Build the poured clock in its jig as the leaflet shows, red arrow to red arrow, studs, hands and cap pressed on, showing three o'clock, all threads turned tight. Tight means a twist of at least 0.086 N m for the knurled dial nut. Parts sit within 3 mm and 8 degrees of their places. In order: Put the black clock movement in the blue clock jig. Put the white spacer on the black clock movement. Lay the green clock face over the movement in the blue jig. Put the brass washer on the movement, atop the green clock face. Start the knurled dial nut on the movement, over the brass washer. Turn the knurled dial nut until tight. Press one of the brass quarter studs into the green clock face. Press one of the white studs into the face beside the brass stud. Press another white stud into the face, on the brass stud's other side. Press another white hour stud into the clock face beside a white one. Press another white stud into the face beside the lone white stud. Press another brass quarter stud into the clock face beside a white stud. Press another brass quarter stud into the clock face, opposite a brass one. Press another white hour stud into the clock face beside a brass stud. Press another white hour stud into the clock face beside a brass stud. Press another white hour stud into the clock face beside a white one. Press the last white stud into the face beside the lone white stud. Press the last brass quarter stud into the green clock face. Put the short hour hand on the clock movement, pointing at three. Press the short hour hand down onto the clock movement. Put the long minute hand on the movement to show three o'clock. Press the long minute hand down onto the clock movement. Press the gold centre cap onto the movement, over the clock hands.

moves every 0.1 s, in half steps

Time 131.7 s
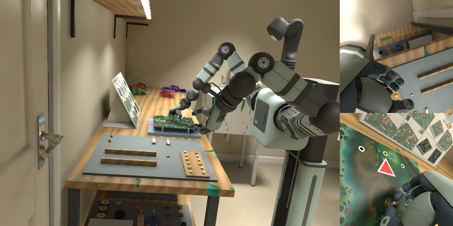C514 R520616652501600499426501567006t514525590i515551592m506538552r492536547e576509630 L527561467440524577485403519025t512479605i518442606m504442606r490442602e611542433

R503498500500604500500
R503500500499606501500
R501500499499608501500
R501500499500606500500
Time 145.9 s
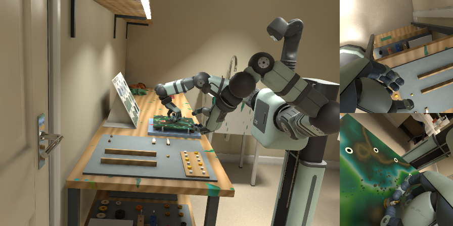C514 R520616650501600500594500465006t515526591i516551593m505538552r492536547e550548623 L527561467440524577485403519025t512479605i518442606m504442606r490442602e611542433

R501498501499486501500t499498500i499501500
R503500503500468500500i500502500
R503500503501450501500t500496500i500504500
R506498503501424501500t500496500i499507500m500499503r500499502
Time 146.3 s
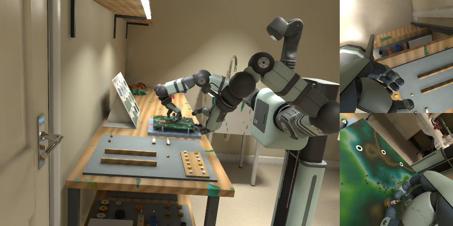C514 R520616651500600500599500487009t514524591i516554593m505538552r492536547e550544619 L527561467440524577485403519025t512479605i518442606m504442606r490442602e611542433

R506498503500402500500t500498499i498505499m500500505r500499504
R506498503501394499500i499502499m500500505r500498505
R504500504503396500500t501502500i500497499m500500507r500499506
R504500504501414501500t501505500i500495500e528442472
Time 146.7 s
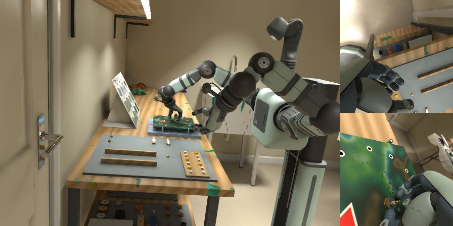C514 R521616651501600500580500560013t514522590i515557592m506537559r492534553e554531611 L527561467440524577485403519025t512479605i518442606m504442606r490442602e611542433

R503500503501440501500i500495500
R503500503501468501500i500495500
Rt500497500i501495500
Ri501495500
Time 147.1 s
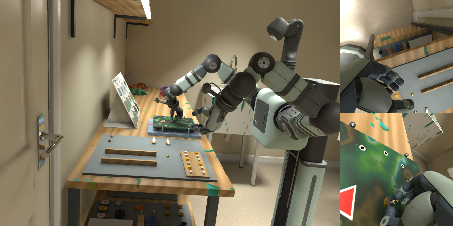C514 R521616651500600500559500581006t515525591i515551592m506537562r492534555e558525608 L527561467440524577485403519025t512479605i518442606m504442606r490442602e611542433

Rt500499499i500499499
Rt500504499i500497498m500500499r500500499
Rm500500498r500500498
Rt500504499i501496498m500500497
R501500501500506500500t500505498i501494497r500500498
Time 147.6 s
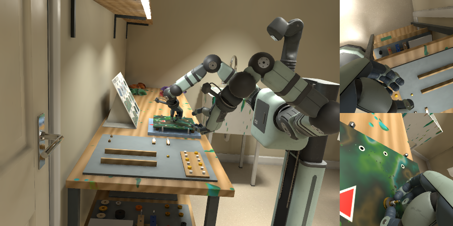C514 R521616651500600500560500580006t514525590i515551592m506537560r492534554e558525608 L527561467440524577485403519025t512479605i518442606m504442606r490442602e611542433

R501500501499516499500t500506498i501493497m500500498r500500498
R500500503499528499500t501506498i502492497m500500498
R501502501500540500500t502507497i502491496r500501498
R500502500499538501500t503508497
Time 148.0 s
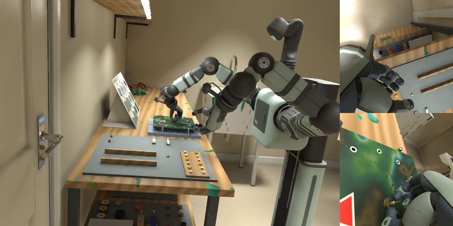C514 R521616651500600500574500567006t513525590i516551592m506537558r492534551e556529610 L527561467440524577485403519025t512479605i518442606m504442606r490442602e611542433

R500502500499530501500
R501502501500518500500t503509496i501490495m500500499
hold
Rt504511495i501489494m500500499r500500499
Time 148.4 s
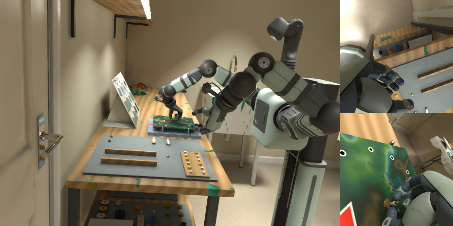C514 R521616651500600500583500555006t512525590i516550592m506537557r492535550e554531611 L527561467440524577485403519025t512479605i518442606m504442606r490442602e611542433

R501502501
Rt505512494i502488493m500500499
R501502501500508500500
R500502500500518500500t505513494i503487492m500500499r500501499
R499502501500524500500
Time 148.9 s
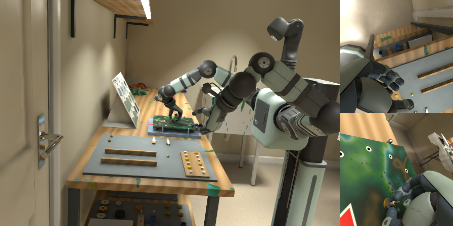C514 R521616651500600500587500550005t512525590i515550592m506537555r492535549e554533612 L527561467440524577485403519025t512479605i518442606m504442606r490442602e611542433

R499502501500526500500t505514493i503486491m500500499
R499502501499518501500
R500502503499508501500t506515492i503485490m500501499r500500499
R500502503
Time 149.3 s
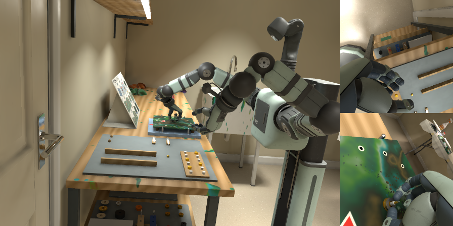C514 R521616651500600500592500538005t512526590i516550592m506537554r492536549e553535613 L527561467440524577485403519025t512479605i518442606m504442606r490442602e611542433

Rt507517491i503483489m500500499r500500499
Rt506515492i502485490m500500499
R500500503500502500500t503507497i501493496
R499500501500506500500t501500500i501500500m500500501
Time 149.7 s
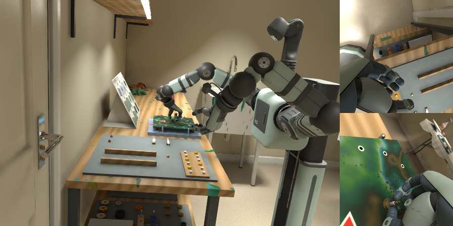C514 R521616651500600500593500538006t512526590i516551592m506538553r492536548e553535613 L527561467440524577485403519025t512479605i518442606m504442606r490442602e611542433

R499500501500500500500t500499500i500501500m500500501
R500500503500490500500t500498500i500501500
R503500503500474500500i500501500
R503500503500458500500t499497500i500502500
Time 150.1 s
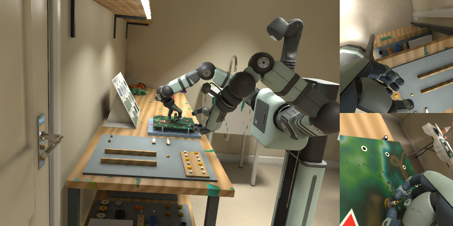C514 R520616651500600500589500546008t512524590i516552592m506538554r492536548e553534612 L527561467440524577485403519025t512479605i518442606m504442606r490442602e611542433

R506498503500436500500t499496500i500505500
R504498504501412501500t500497500i500504500
R504498504501398501500t501499500i499503499m500499504r500499504
R504500504501396501500t502500500m500500505r500498505
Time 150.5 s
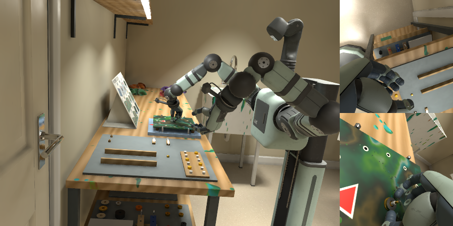C514 R521616651500600500546500589013t512521590i516557592m506537555r492535548e560522609 L527561467440524577485403519025t512479605i518442606m504442606r490442602e611542433

R500500503501396501500i499501500m500500505r500498505e536452484
R499498504500398500500t502500500i499500500m500500505r500499505
R499498504500414500500t502504500i500496500
R499500504501434501500t501505500i500495500
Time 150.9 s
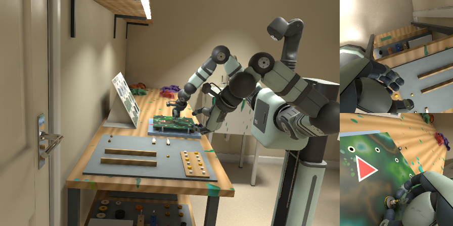C514 R521616652501600500480501598013t514521590i515557592m506537561r492533554e567513608 L527561467440524577485403519025t512479605i518442606m504442606r490442602e611542433

R500502503501462501500i500495500
R501500501499486501500i500495500
Ri500497500
R501500501500500500500t500502500i500501500
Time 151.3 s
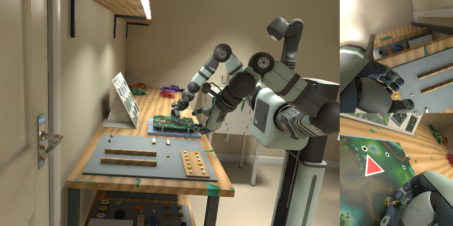C514 R520616652500600500457500590006t514526590i515552592m506537562r492534556e569511610 L527561467440524577485403519025t512479605i518442606m504442606r490442602e611542433

Rt500500499i500497498
R501500501500508500500t501505497i502492496m500500498r500500498
R501500501500518500500t502510494i503486493m500500497
R503500500500528500500t502515492i503484491r500500497
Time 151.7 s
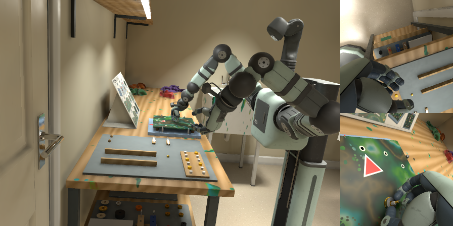C514 R521616652500600500463500593006t515525590i517551592m506537561r492534554e568512609 L527561467440524577485403519025t512479605i518442606m504442606r490442602e611542433

R501500499499538501500m500500497
R500500500499538501500t501517491i500484490r500500498
R503502500500530500500t504517491m500500497r500500498
R504502501500518500500i502483490r500500498
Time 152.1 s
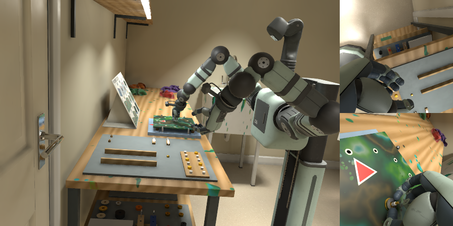C514 R520616652500600500488500599006t511526590i516551592m506537557r492534552e566514607 L527561467440524577485403519025t512479605i518442606m504442606r490442602e611542433

hold
Rt507517491m500500498r500500498
hold
R503502500
R503502500500506500500m500500498r500501498
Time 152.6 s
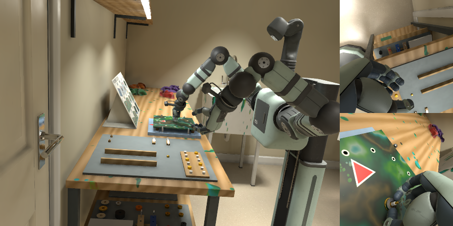C514 R521616652500600500490500600006t511526591i516551592m506537555r492534549e566514607 L527561467440524577485403519025t512479605i518442606m504442606r490442602e611542433

R503502500500514500500
R503502500499518499500
R503502500499518499500
R503502500500512500500t508517490i503484490m500501499r500501499
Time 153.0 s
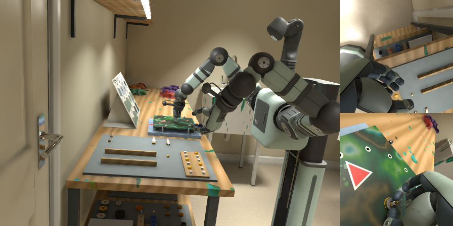C514 R521616652500600500502500600005t511526591i515551592m506537553r492535548e564516607 L527561467440524577485403519025t512479605i518442606m504442606r490442602e611542433

R500502500500506500500
R500502500
hold
Rt506516492i503486492r500501500
Rt503507497i501493497
R499500501t500499500i500499500r500499500
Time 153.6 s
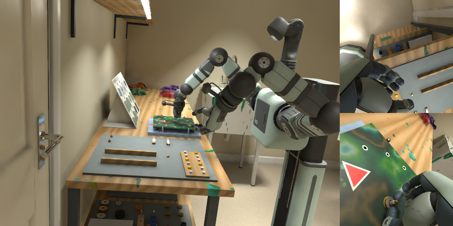C514 R521616652500600500505500600006t512526590i515551592m506538552r492536547e564516607 L527561467440524577485403519025t512479605i518442606m504442606r490442602e611542433

R499498501i500501500r500499500
R499496501t500499500
R503480494500494500500t500498500i500502500
R506456487500488500500t500499500i500501500
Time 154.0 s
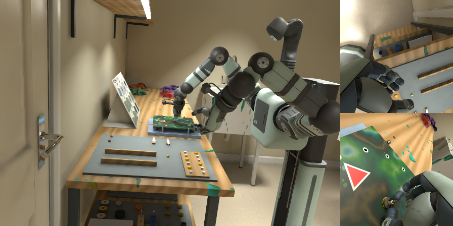C514 R521613650501600500502500600008t512524590i515552592m506538552r492535547e565515606 L527561467440524577485403519025t512479605i518442606m504442606r490442602e611542433

R512448460500470500500t500496500i499505500m500499503r500499503
R520456427500448500500t501496500i499506500m500498506r500499504
R525472404500434500500m500499507r500499505
R526488397500428500500t502499500m500500506r500499505
